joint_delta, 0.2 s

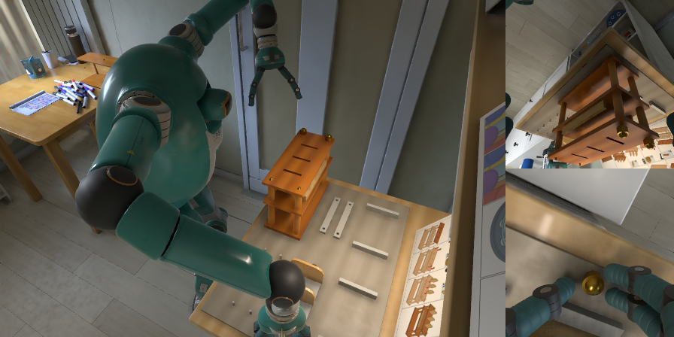R joints 85 103 -110 91 -72 57 -5, 336 -590 24, -1 0 -100, -100 -3 1, 25, tips 0 -21 146, 12 20 147, -12 20 147. L joints 112 71 -80 133 -72 53 97, 328 34 249, 12 -48 -87, 98 20 3, 126, tips 0 75 145, 12 -74 147, -12 -74 147. Torso joints 483. Base. Camera 323 -867 753, -6 75 -66, 100 4 -5

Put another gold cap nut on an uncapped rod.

R495497499498501494499499i500500500m500500500 L500499500499500500500500 B500500500
